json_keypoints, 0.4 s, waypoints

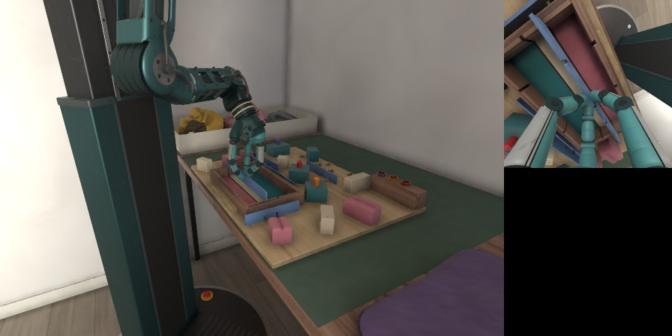R 138 148 71, -5 -5 -100, -99 11 5, 0, tips 0 -6 151, 10 6 153, -6 3 152. Base. Camera 488 -470 374, -44 82 -37, 89 46 -2
{"arm": {"points": [144.5, 154.5, 190.6, 148.1, 147.1, 70.5, 128.2, 149.3, 71.4], "thumb": [0.0, -6.0, 151.4], "index": [9.9, 5.7, 152.9], "middle": [-5.7, 3.3, 151.5]}, "base": [0.0, 0.0, 0.000]}

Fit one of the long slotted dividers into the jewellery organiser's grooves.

{"arm": {"points": [144.7, 154.5, 185.3, 158.6, 146.0, 64.7, 118.0, 150.5, 66.6], "thumb": [0.0, 12.0, 139.4], "index": [-17.1, -10.3, 131.9], "middle": [16.4, -9.8, 132.4]}, "base": [-0.1, 0.0, 0.000]}
